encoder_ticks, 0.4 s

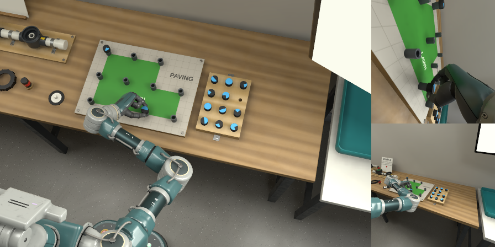R joints 57 17 -72 97 3 -109 34, 575 -58 60, 10 -68 -72, 99 14 0, 12, tips 15 29 124, 16 66 125, 7 45 63, -10 43 56, -22 42 51. Torso joints 646. Base. Camera 85 -434 1489, 31 14 -94, 24 -97 -6
2692,2242,1226,3154,2080,804,2435,12,15,29,124,16,66,125,7,45,63,-10,43,56,-22,42,51,646,0,0,2048

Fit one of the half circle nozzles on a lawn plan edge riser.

2693,2240,1227,3151,2081,805,2434,11,15,27,124,16,67,125,7,45,63,-11,42,56,-22,42,51,646,0,0,2048
